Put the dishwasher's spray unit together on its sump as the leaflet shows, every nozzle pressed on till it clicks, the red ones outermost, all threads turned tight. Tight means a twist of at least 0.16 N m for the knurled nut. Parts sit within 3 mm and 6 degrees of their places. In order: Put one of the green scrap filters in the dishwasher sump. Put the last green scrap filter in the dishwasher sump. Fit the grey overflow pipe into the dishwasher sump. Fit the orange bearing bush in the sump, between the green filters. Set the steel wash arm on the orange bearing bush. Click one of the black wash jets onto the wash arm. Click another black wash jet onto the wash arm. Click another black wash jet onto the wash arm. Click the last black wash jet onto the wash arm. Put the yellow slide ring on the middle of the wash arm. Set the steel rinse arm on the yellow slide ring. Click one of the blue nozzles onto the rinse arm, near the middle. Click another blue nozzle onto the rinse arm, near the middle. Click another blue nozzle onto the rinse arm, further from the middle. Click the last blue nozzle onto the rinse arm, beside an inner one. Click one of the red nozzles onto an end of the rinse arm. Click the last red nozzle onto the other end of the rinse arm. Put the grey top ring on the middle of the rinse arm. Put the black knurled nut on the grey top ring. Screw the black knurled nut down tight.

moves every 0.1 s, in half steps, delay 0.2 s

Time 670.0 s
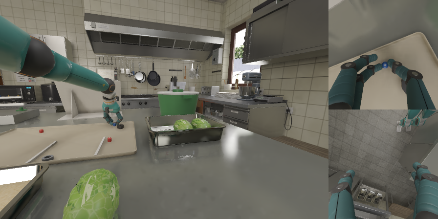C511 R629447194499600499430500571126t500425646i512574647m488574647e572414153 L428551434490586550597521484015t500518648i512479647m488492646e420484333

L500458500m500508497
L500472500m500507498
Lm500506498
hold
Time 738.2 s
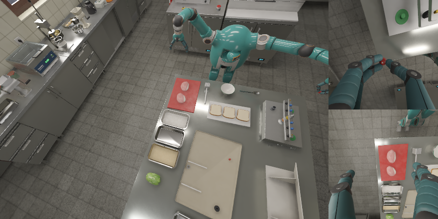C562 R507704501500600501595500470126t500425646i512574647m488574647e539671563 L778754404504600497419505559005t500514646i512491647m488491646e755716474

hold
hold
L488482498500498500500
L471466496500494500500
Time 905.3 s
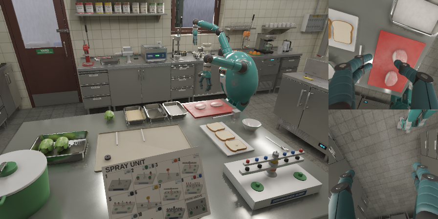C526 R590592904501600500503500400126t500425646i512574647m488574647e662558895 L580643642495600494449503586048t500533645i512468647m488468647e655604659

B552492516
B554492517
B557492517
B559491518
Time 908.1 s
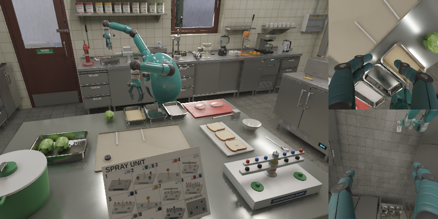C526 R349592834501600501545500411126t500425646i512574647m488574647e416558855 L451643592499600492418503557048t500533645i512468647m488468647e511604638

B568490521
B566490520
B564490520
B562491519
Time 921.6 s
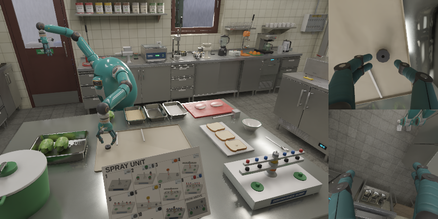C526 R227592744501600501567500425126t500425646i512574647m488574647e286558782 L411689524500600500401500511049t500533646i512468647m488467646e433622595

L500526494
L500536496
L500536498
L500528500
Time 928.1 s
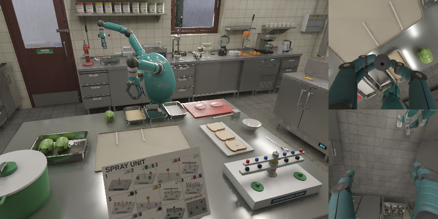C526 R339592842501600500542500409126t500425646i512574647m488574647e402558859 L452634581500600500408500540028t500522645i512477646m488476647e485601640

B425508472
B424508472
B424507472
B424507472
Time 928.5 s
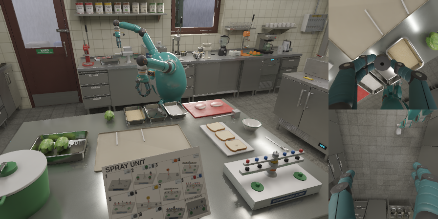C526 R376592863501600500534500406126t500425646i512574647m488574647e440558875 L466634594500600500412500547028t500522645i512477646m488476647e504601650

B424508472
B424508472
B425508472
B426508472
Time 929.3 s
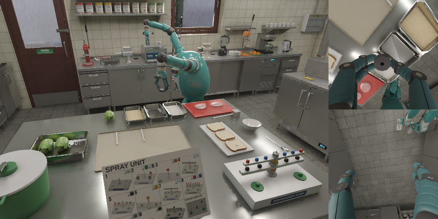C526 R455592896501600500518500402126t500425646i512574647m488574647e520558897 L498634616500600500421500562028t500522645i512477646m488476647e546601665

L499502498 B432507474
B434507475
B436506476
B438506477
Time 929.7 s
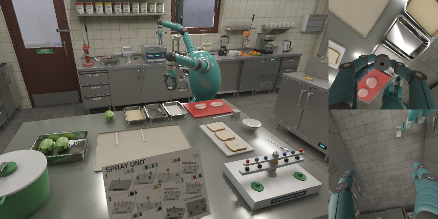C526 R493592907501600500510500400126t500425646i512574647m488574647e558558903 L514634624500600500426500568028t500522645i512477646m488476647e565601669

B440506478
B443505479
B445505480
B448505481
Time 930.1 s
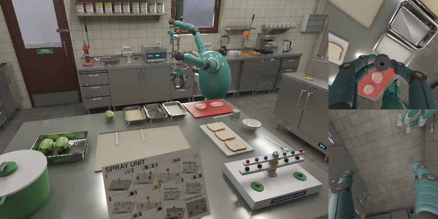C526 R527592914501600500503500400126t500425646i512574647m488574647e593558905 L529634630500600500431500572028t500522645i512477646m488476647e583601671

B451504482
B455504483
B458504484
B461504485
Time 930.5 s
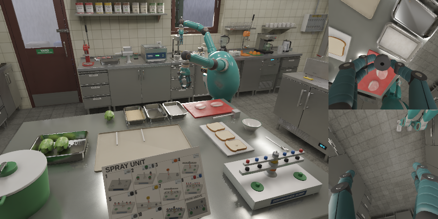C526 R556592918501600500497500400126t500425646i512574647m488574647e622558905 L542634634500600500435500576028t500522645i512477646m488476647e599601673

B464503487
B468503488
B472502489
B475502491
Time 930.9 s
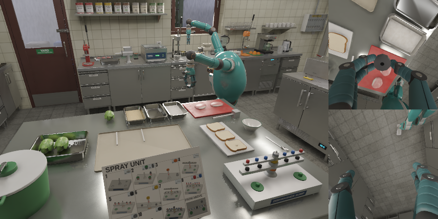C526 R578592919501600500493500400126t500425646i512574647m488574647e643558904 L551634637500600500439500579028t500522645i512477646m488476647e610601673

B479502492
B483501493
B487501495
B490501497
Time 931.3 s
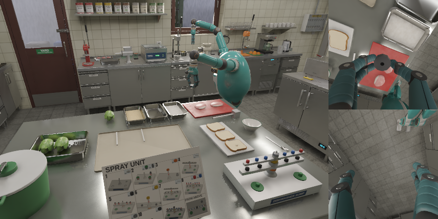C526 R591592920501600500490500400126t500425646i512574647m488574647e657558903 L557634639500600500441500581028t500522645i512477646m488476647e617601673

B494500498
B497501499
B496504500
B491509500
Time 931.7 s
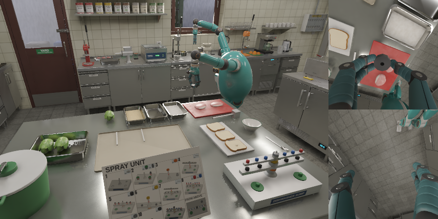C526 R596592920501600500489500401126t500425646i512574647m488574647e663558903 L559634639500600500442500581028t500522645i512477646m488476647e620601673

B484514500
B477520500
B471525500
B467529500
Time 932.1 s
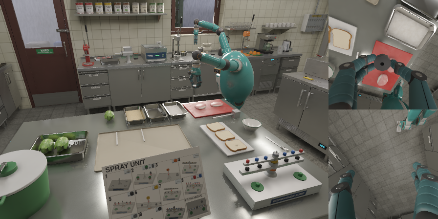C526 R599592916501600500489500401126t500425646i512574647m488574647e666558899 L562634635500600500442500581028t500522645i512477646m488476647e624601669

B464532500
B462534500
B460535500
B459536500
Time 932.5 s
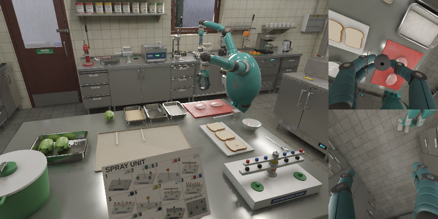C526 R613592901501600500489500401126t500425646i512574647m488574647e679558885 L576634620500600500442500581028t500522645i512477646m488476647e636601655

B460536500
B461535500
B463533500
B466529500
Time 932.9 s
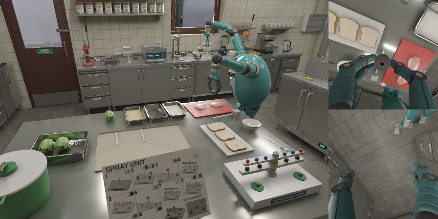C526 R629592884501600500489500401126t500425646i512574647m488574647e695558868 L592634602500600500442500581028t500522645i512477646m488476647e652601638

B471526500
B476521500
B481517500
B487511500
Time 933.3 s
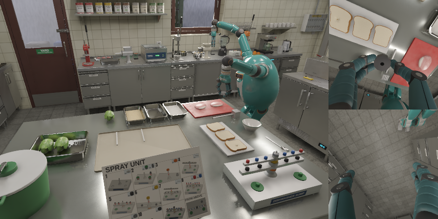C526 R642591870501600500489500401126t500425646i512574647m488574647e708558854 L605634588499600500442500581028t500522645i512477646m488476647e665601624

B494506500
hold
B500502500
B499504500
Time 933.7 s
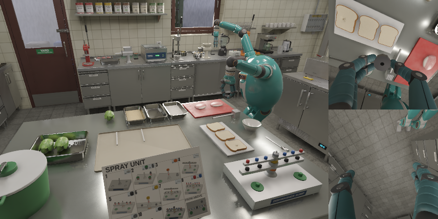C526 R647591865501600500489500401126t500425646i512574647m488574647e714558848 L609634584499600500442500581028t500522645i512477646m488476647e671601618

B498507501
B497510501
B497512501
Lt500488496m500512496 B496514501
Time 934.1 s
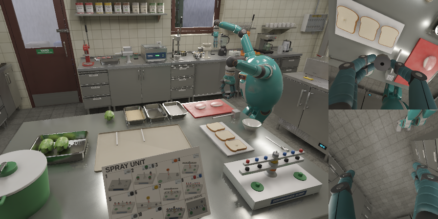C526 R646592863501600500490500401126t500425646i512574647m488574647e713558846 L609634582500600500441500581028t500522645i512477646m488476647e671601616

B496516501
B495518501
B495520501
B495522501
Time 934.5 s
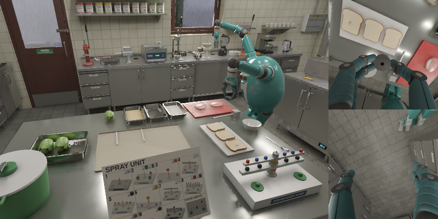C526 R647592857501600500490500401126t500425646i512574647m488574647e714558840 L611634575500600500441500581028t500522645i512477646m488477646e672601610

B494524501
B493526501
B493528502
B493529502
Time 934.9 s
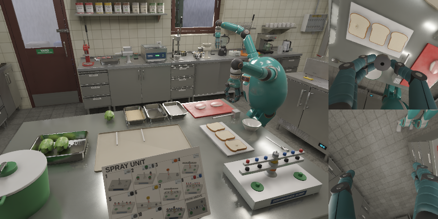C526 R648592846501600500490500400126t500425646i512574647m488574647e715558830 L613634565500600500441500581028t500522645i512477646m488477646e674601600

B492531502
B492532502
B492533502
B491535502
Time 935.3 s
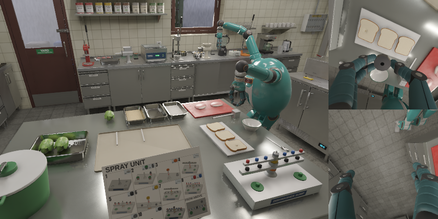C526 R649592834501600500491500400126t500425646i512574647m488574647e717558817 L615634553500600500441500580028t500522645i512477646m488477646e677601587

B491536502
B491537502
B491538502
B490539503
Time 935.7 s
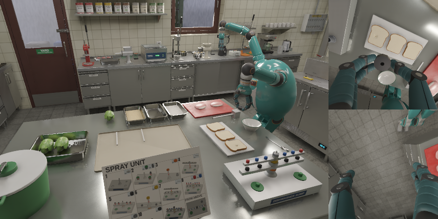C526 R651592817501600500491500400126t500425646i512574647m488574647e718558802 L619634534500600500440500580028t500522645i512477646m488477646e680601571

B490539503
B490540502
B490540502
B490540502
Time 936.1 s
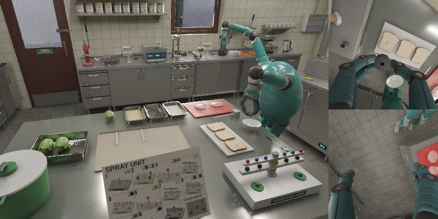C526 R653592799501600500492500400126t500425646i512574647m488574647e720558785 L623634516500600500439500580028t500522645i512477646m488477646e684601554

B490540503
B490541503
B490541502
B490540502
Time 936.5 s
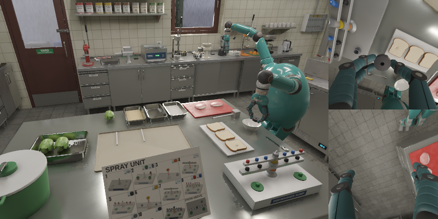C526 R655592780501600500493500400126t500425646i512574647m488574647e723558767 L627634498500600500439500579028t500522645i512477646m488477646e688601536

B490540502
B490539503
B490539503
B490538502
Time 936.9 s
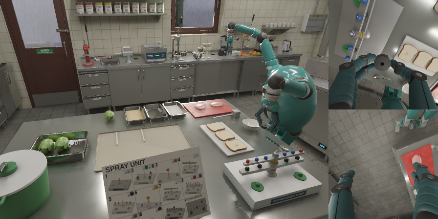C526 R657592762501600500493500400126t500425646i512574647m488574647e725558749 L632634479500600500438500579028t500522645i512477646m488477646e692601518

B491537502
B491535502
B491534502
B491534502
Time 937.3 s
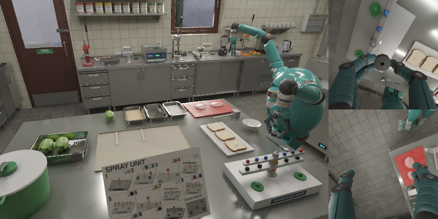C526 R659592747501600500494500400126t500425646i512574647m488574647e727558732 L635634464500600500438500578028t500522645i512477646m488477646e696601500

B492533502
B493531502
B493529502
B493527502
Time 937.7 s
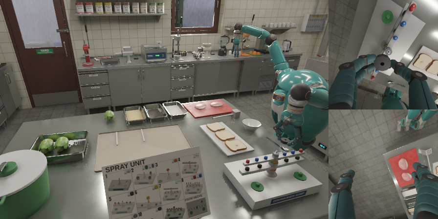C526 R662592729501600500495500400126t500425646i512574647m488574647e730558717 L640634446500600500437500578028t500522645i512477646m488477646e699601485

B493525501
B494523501
B495522501
B495520501
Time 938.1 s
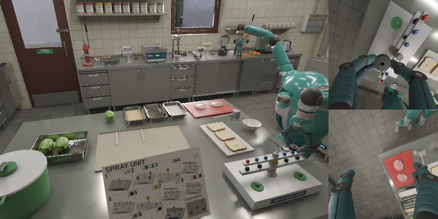C526 R664592717501600500495500400126t500425646i512574647m488574647e732558705 L643634434500600500437500578028t500522645i512477646m488477646e703601473

B496518501
B496516501
B496514501
B497511501
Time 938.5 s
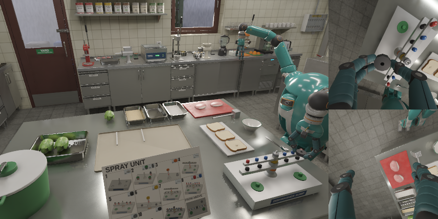C526 R665592709501600500496500400126t500425646i512574647m488574647e733558696 L645634425500600500437500577028t500522645i512477646m488477646e705601464

B498509501
B499507500
B499504500
hold
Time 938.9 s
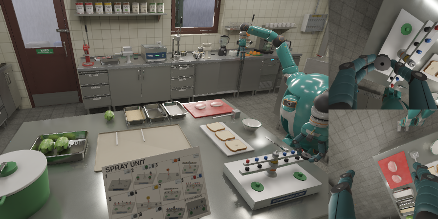C526 R665592704501600500496500400126t500425646i512574647m488574647e734558691 L647634421500600500436500577028t500522645i512477646m488477646e706601459

hold
hold
hold
hold
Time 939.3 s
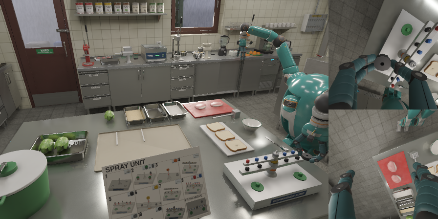C526 R666592703501600500496500400126t500425646i512574647m488574647e734558690 L647634420500600500436500577028t500522645i512477646m488477646e706601458

hold
hold
L500500500500454500500
L500500500500408500500
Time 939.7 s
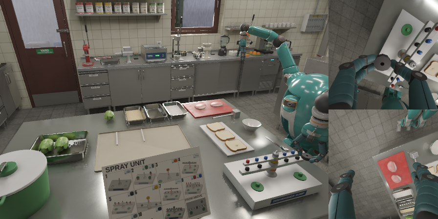C526 R666592703501600500496500400126t500425646i512574647m488574647e734558690 L647634420500600500436500577028t500522645i512477646m488477646e706601458

L500500500501392499500
L500500500501392499500
L500500500501390499500
L500500500500390500500
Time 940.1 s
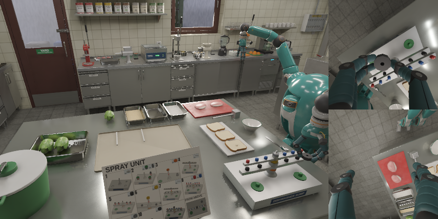C526 R666592703501600500496500400126t500425646i512574647m488574647e734558690 L647634420500600500403500524028t500522645i512477646m488477646e706601458

L500500500500390500500
L500500500501390499500
L500500500501390499500
L500500500501390499500
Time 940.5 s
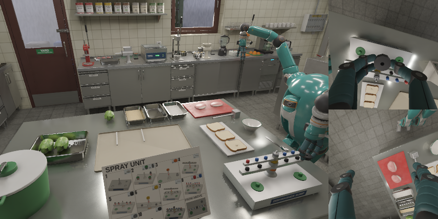C526 R666592703501600500496500400126t500425646i512574647m488574647e734558690 L647634420499600500411499455028t500522645i512477646m488477646e707601457

L500500500501390499500
L500500500501390499500
L501500501501388499500
L501500501501396499500
